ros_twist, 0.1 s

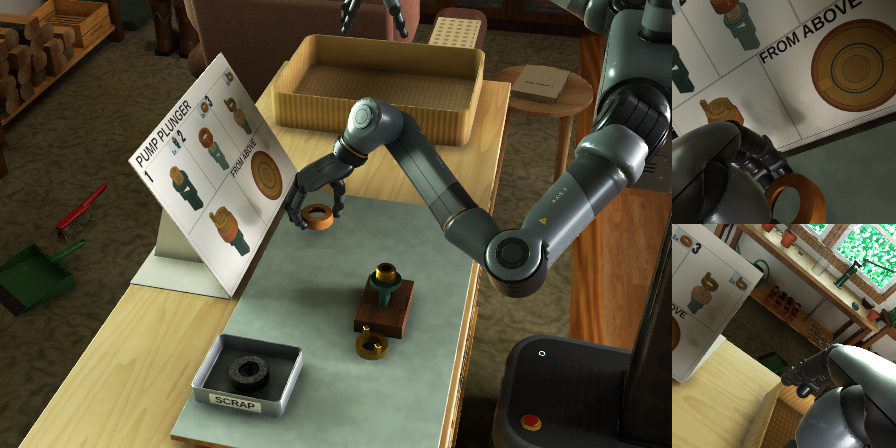R 583 -45 289, 0 0 -100, 100 0 0, 96, tips 17 -13 122, 29 106 123, 6 107 125, -18 107 121. L 599 290 58, -1 0 -100, -90 -44 1, 53, tips 16 -14 124, 27 -83 125, 6 -83 125, -15 -78 121. Base. Camera 172 1510 966, 25 -77 -59, -95 -30 -1

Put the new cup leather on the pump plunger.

right_twist: {linear: {x: 0.000, y: 0.000, z: 0.000}, angular: {x: 0.00, y: 0.00, z: 0.00}}
right_gripper: {position: 0.096}
right_thumb: {thumb_x: 0.000, thumb_y: 0.000, thumb_z: 0.000}
right_index: {index_x: 0.000, index_y: 0.000, index_z: 0.000}
right_middle: {middle_x: 0.000, middle_y: 0.000, middle_z: 0.000}
right_ring: {ring_x: 0.000, ring_y: 0.000, ring_z: 0.000}
left_twist: {linear: {x: -0.126, y: 0.126, z: 0.107}, angular: {x: 0.00, y: -0.01, z: -0.03}}
left_gripper: {position: 0.038}
left_thumb: {thumb_x: -0.001, thumb_y: 0.017, thumb_z: 0.009}
left_index: {index_x: 0.000, index_y: 0.000, index_z: 0.000}
left_middle: {middle_x: 0.000, middle_y: 0.000, middle_z: 0.000}
left_ring: {ring_x: 0.001, ring_y: 0.014, ring_z: 0.000}
cmd_vel: {linear: {x: 0.000, y: 0.000}, angular: {z: 0.00}}
